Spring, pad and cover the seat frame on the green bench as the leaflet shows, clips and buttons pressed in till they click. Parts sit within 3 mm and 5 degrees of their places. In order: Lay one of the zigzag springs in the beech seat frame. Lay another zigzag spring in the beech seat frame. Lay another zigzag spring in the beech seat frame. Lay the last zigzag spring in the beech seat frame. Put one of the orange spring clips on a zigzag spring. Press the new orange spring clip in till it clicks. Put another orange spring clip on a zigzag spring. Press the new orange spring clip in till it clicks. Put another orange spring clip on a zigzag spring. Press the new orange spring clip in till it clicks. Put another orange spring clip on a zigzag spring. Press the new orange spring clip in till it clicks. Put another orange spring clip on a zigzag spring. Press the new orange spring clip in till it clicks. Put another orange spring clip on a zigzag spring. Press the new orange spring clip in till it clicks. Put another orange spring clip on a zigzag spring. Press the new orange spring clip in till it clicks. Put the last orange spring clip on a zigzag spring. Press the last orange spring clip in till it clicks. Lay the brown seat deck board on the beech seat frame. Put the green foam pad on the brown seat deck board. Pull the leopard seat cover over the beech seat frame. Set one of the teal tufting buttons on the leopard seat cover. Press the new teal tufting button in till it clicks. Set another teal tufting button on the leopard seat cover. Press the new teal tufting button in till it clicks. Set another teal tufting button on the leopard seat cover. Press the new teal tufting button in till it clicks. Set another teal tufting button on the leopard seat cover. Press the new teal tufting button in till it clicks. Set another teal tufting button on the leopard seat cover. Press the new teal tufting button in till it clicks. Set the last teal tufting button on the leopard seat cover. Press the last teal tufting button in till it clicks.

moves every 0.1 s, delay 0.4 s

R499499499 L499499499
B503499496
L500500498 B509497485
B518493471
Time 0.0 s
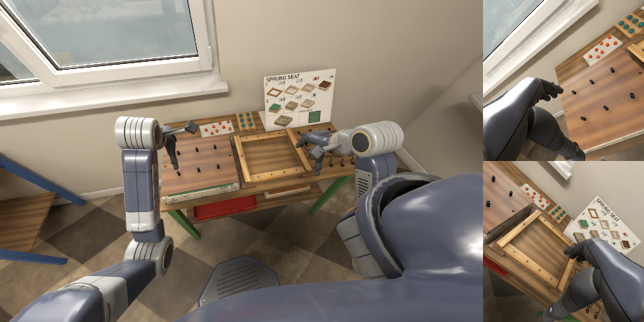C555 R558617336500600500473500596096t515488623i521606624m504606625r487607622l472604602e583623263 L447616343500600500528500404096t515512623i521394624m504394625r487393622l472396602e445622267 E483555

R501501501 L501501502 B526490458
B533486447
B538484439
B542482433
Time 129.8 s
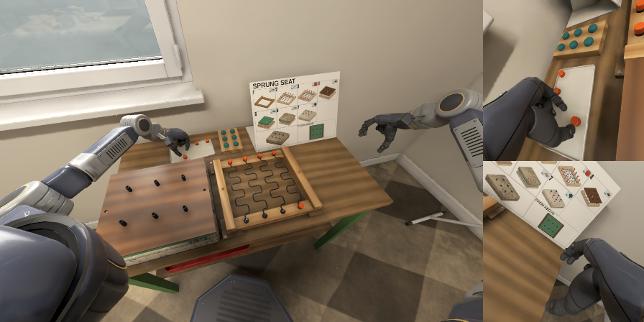C549 R621608365500600500477500597072t515503625i523590626m506591626r490540566l479539560e621573265 L440639385500600500442500418014t515473624i515432626m506457574r491460566l479461559e394586293 E511550

hold
L501500499
hold
L501499499
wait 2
L500505499
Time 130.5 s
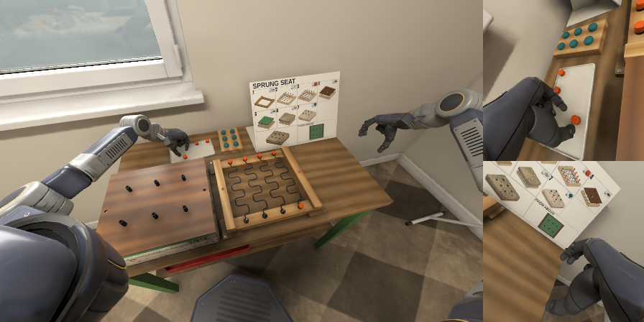C549 R621608365500600500477500597072t515503625i523590626m506591626r490540566l479539560e621573265 L440639385500600500442500418014t515473624i515432626m506457574r491460566l479461559e394586293 E511550

L501511499
L501513499
L500511500
L499508499
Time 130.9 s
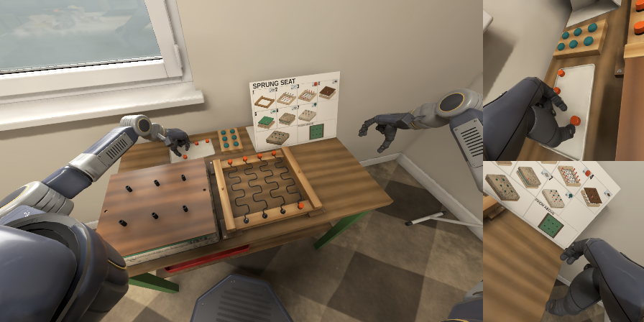C549 R621608365500600500477500597072t515503625i523590626m506591626r490540566l479539560e621573265 L440639385500600500442500419014t515473624i515432626m506457574r491460566l479461559e394586293 E511550

L500505499
L499503499
hold
hold
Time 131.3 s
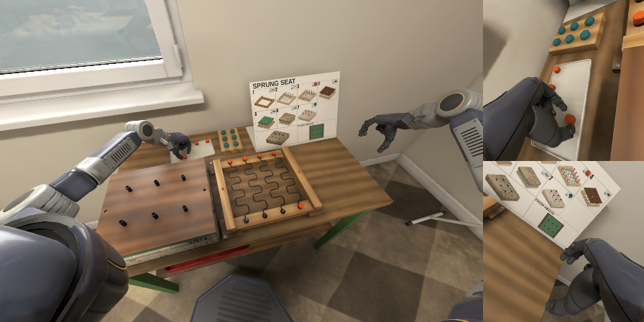C549 R621608365500600500477500597072t515503625i523590626m506591626r490540566l479539560e621573265 L440645385500600500442500419014t515473624i515432626m506457574r491460566l479461559e395589292 E511550

hold
Lt500495500i500507500
L500500499
Lt500495500i501508500
Lt500495500i501508500
Lt500499500i500504499
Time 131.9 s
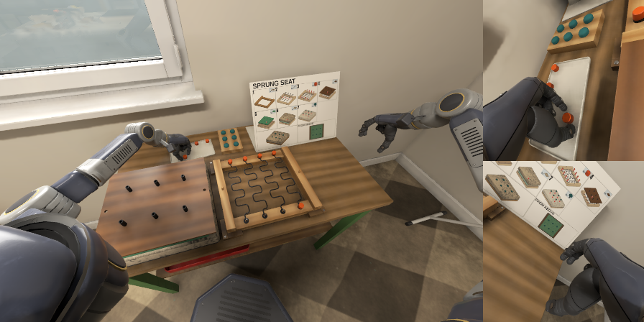C549 R621608365500600500477500597072t515503625i523590626m506591626r490540566l479539560e621573265 L440646385500600500442500419014t515473624i515432626m506457574r491460566l479461559e396590292 E511550

L500500499500500501500t501494498i501508497m500500499l500499500
Lt501490496i502511495m500500497r500500497l501499498
Lt502487496i502511496
L500495499m500500497l501499497
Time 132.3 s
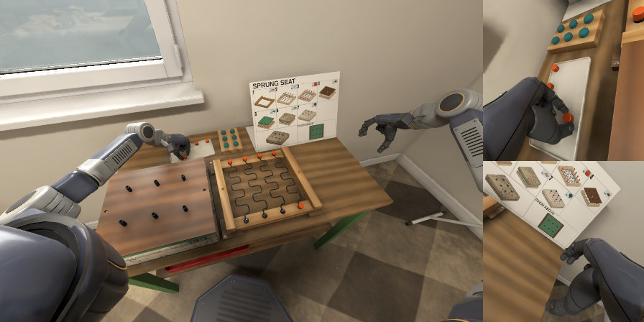C549 R621608365500600500477500597072t515503625i523590626m506591626r490540566l479539560e621573265 L440646385500600500442500418006t515469625i515439627m506456574r491460566l479461559e396590292 E511550

L500490499m500500497r499500497
L502483499m500500497l500500498e497490503
L508479499m500500497r500500497l500500498e497487505
L523478498500499500500e500488509
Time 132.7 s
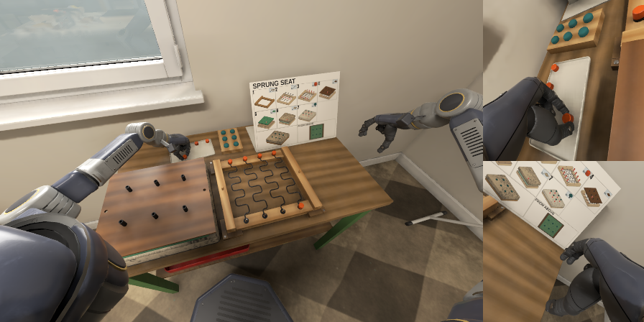C549 R621608365500600500477500597072t515503625i523590626m506591626r490540566l479539560e621573265 L440646385499600500442500418005t515469624i516442625m506456572r491460563l479461557e396590292 E511550

L540478497500498500500m500500497r500499497l500499498e505489515
L548483496500498500500e509491518
L551490495500498500500m500500497r500499498l500499498e513493521
L551495493500497500500e516496521
